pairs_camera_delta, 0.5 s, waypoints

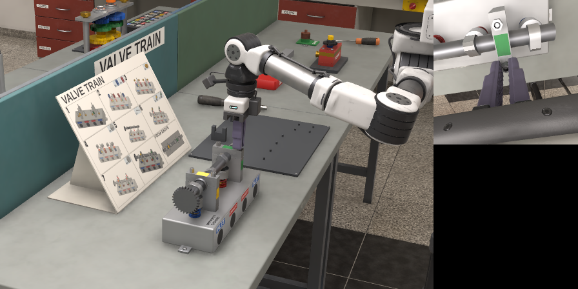R 51 -5 1681, -3 92 40, 31 -37 88, 9. Base. Camera 1671, 3 -92 -39

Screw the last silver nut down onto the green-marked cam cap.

position x=+1 y=-1 z=+0 rotation rx=+0.0 ry=-0.4 rz=-0.2 grip=+15 | base forward=+0 left=+0 turn_left=+0.0
